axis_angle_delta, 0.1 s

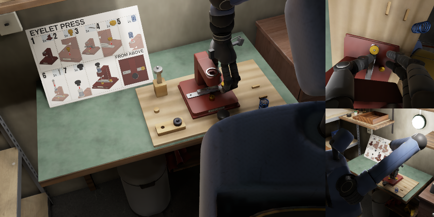R 640 129 83, -8 -4 -100, -86 -51 9, 33, tips 0 -28 177, 15 27 178, -15 28 178. Base. Camera -296 183 932, 68 13 -72, 9 -99 -9

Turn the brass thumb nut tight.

position: 0.9 -0.2 0.0; rotation: 0.18 -0.30 0.94 4.9; gripper: 3.3; index: 0.0 0.0 0.0; middle: 0.0 0.0 0.0
